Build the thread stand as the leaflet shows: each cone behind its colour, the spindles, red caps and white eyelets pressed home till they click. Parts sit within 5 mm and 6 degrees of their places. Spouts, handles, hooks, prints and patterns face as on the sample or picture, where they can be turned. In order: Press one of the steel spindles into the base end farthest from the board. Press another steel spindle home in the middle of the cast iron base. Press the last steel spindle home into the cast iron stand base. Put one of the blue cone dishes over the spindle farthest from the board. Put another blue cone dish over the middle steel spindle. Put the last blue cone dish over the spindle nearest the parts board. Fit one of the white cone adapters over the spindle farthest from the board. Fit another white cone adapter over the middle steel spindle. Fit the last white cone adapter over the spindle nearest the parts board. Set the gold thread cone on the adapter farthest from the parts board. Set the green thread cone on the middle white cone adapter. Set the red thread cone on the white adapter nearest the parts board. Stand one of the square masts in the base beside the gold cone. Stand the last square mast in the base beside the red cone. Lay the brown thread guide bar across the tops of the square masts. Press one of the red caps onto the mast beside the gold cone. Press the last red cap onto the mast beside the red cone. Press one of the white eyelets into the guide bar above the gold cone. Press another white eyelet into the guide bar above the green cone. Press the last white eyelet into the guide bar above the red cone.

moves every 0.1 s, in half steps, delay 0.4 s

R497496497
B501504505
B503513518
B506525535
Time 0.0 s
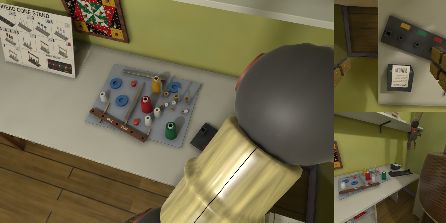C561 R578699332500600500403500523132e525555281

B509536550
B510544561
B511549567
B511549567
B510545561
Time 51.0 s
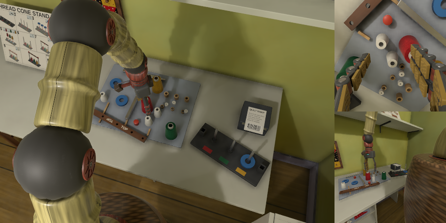C561 R463744395501600500465500594073e458585338

R424522555499494502500
R440548541501494502500
R464560523501494502500
R487552509
R501532502
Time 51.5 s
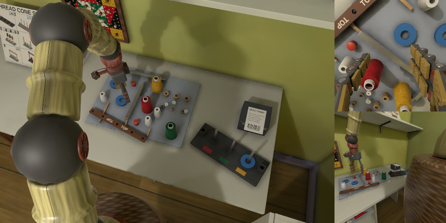C561 R442746411501600500460501592073e444594346

R505512497
hold
hold
hold
hold
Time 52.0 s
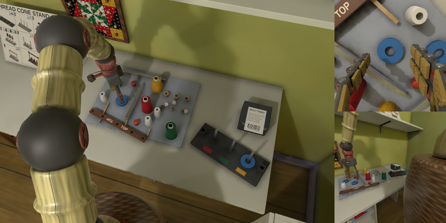C561 R432759418500600499457501590073e439606352

hold
R504496499
hold
hold
hold
R502512499
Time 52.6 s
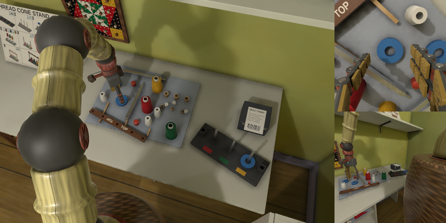C561 R432759418500600500457500590073e439607352

R502528499500498500500
R505540497
R504542499
R502532499502500501500
R501518496
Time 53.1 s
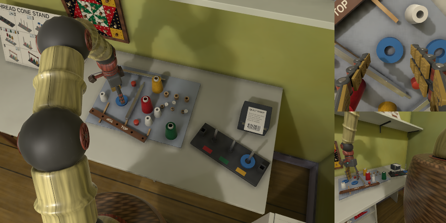C561 R433761418500600500457500590073e439607353

R501506496
hold
hold
R502496499
R502496499500500500460
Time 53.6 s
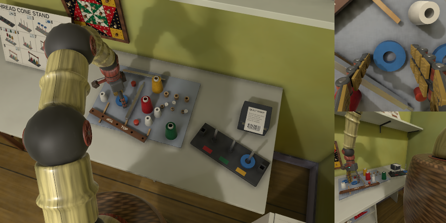C561 R433770418500600500456500590073e439615355

R502496499500500500460
R501496498500500500460
hold
R501496496500500500460
R503496497500500500460
R502498499500500500490
R502498499500500500490
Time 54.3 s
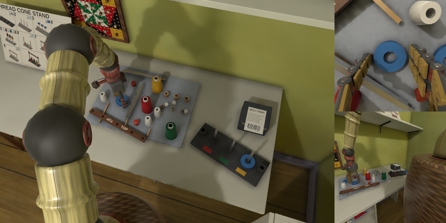C561 R433770418500600500456500590065e439615355

R501498498500500500490
Re497504510
R501494498
R501478498
R502456499
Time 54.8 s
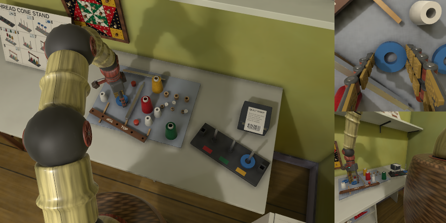C561 R433770418500600500456500590055e439615355

R504428495
R509412484
R521414464
R538432440
R555456424
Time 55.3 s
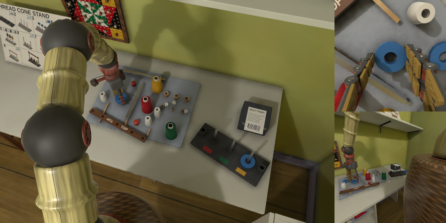C561 R433764418500600500456500590055e439611355

R570474420500502500500
R580484425
R586484431498502499500
R591482436
R595482442
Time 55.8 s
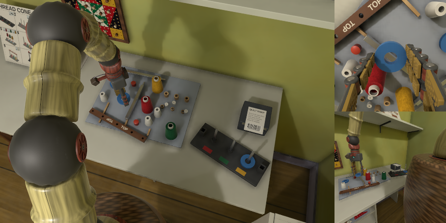C561 R442747404500600501456499590055e444592345

R598480449498502499500
R599480451
R600480454499502498500
R601482458
R601480460
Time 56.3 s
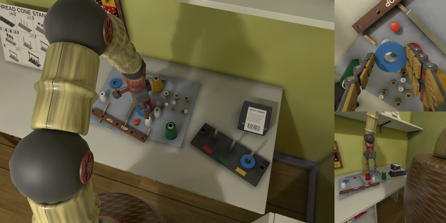C561 R466743387499600501457499590055e458583336

R601480460
R601480460499502498500
R603480461
R603478461
R601478458
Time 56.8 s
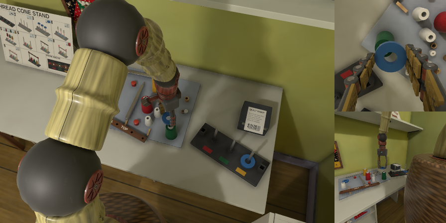C561 R493739376499600500459499591055e474578328

R601480458501502498500
R601480460
R603480461
R601480460
R596488463499502498500
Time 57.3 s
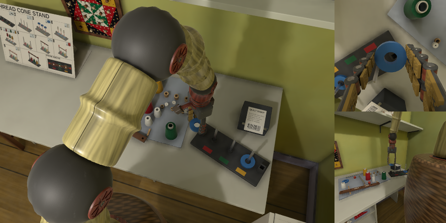C561 R517735366499600500459500591055e488576319

R587498464
R559514475
R530522488
R507518496
hold
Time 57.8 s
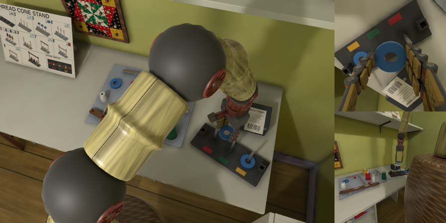C561 R544731356499600501461499592055e502576311

R497496497
hold
hold
hold
hold
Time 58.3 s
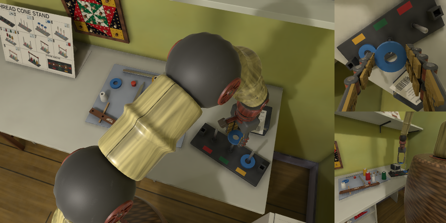C561 R552735353500600500461500592055e507580310

R496496499
hold
hold
hold
R499510496
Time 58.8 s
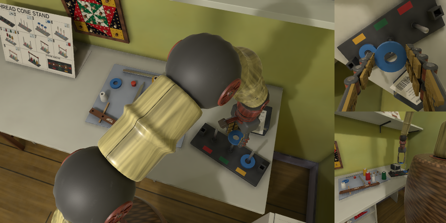C561 R553735352500600500461500592055e507580310

R497520495
R497522495
R501514498502502499500
R499516498
R497524497
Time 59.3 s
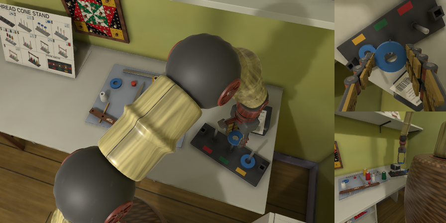C561 R552737352500600500461500592055e508581311

R499546498
R499566498
R499576498
R499572498
R499558498
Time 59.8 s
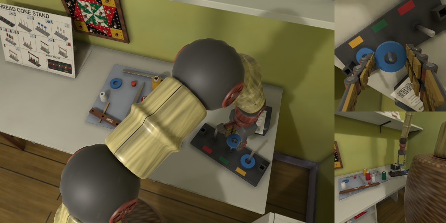C561 R552744352500600501462499592055e510585312

R497540497
R499528498
R497522497
R499516498
R500508500
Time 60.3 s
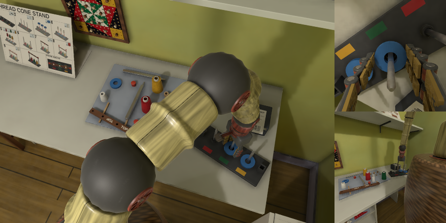C561 R552761352500600500462500592055e516599318

R498502499
R498498499
hold
hold
R499498498500500500517
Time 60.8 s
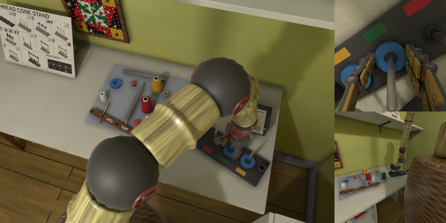C561 R552768352500600501462500592055e517604319

hold
hold
hold
hold
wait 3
R499484498
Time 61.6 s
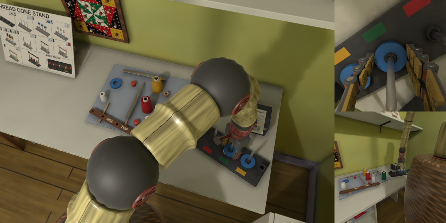C561 R552768352500600500462500592060e517605319

R499464498
R498440499
R497420497
R497408497
R499404498
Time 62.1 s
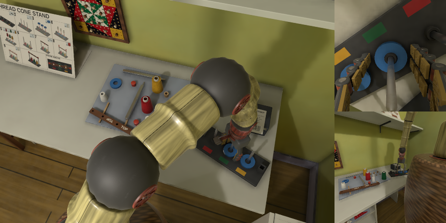C561 R552767352500600500462500592072e517604319

R496404499499498502500
R491400504
R470418518500492500500
R439450541498482499500
R413486556498476501500
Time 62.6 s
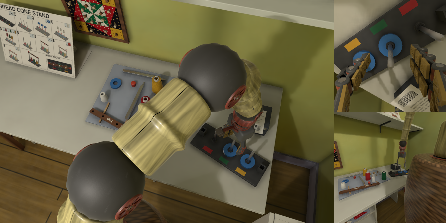C561 R552747352501600501462499592072e511588314

R407504565499476502500
R405514563500476500500
R406514561500474500500
R406514561501474502500
R406514561501474502500
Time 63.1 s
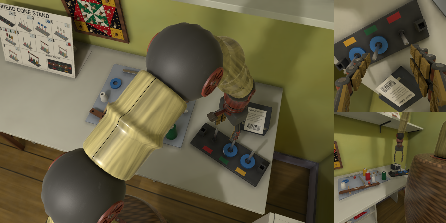C561 R541731360501600501451500587072e499577313

R406516561502474501500
R407516563502474501500
R407514563501474502500
R405514563501474502500
R405514563502474501500
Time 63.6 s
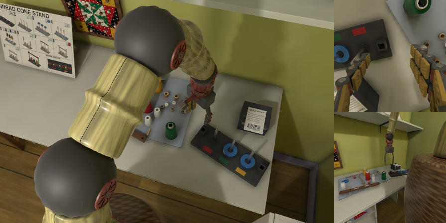C561 R519735376501600500434500575072e487579325

R405514563502474501500
R407512563502474501500
R408514561501474502500
R408514561501474502500
R408514561502474501500
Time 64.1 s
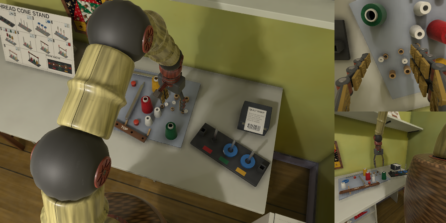C561 R492740395501600500416501555072e473585336

R407512563502476501500
R407514563502476501500
R408514561499474502500
R408514561501474502500
R410514562502474501500
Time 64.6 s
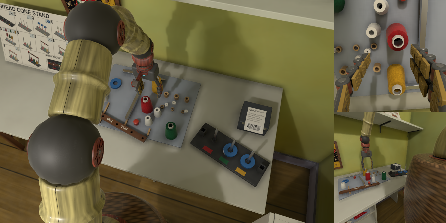C561 R467745412501600500406501533072e459594345

R410512562502474501500
R412516560501474502500
R418524556501474502500
R436532542502478501500
R464536523502482501500
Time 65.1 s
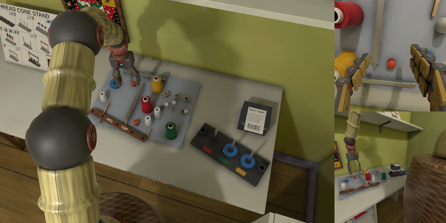C561 R442750430501600500401501510072e445606354

R488528507501488502500
hold
hold
R503496497
hold
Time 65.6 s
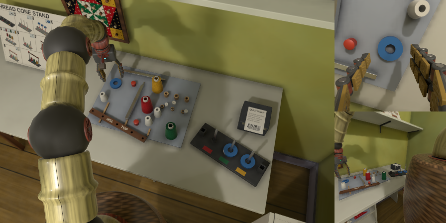C561 R423758443501600499401501488072e434622360

R502506499
R504518499
R507532498
R507540498
R505538497
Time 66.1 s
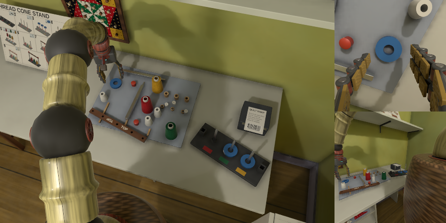C561 R423759443500600500401500486072e434624361

R502526499
R502512499
hold
hold
hold
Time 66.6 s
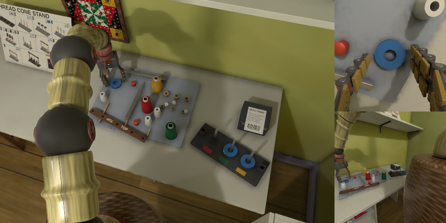C561 R424768443500600499401500486072e434631362

hold
hold
hold
R503496497
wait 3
R503496497500500500460
R503496497500500500460
